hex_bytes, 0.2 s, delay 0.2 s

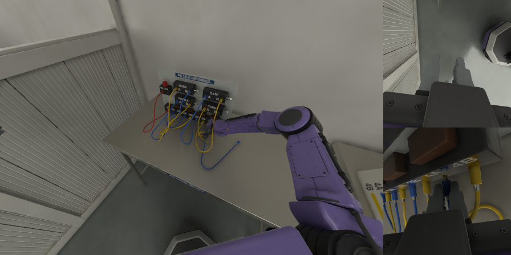R 122 625 622, -18 66 73, 74 58 -35, 13. L -648 309 286, 15 96 23, 83 0 -56, 25. Base. Head -11 46. Camera 692, 0 72 70, 100 0 0

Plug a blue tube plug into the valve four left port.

83D80182E800800800FFF800800800800800800BC7800800800800800
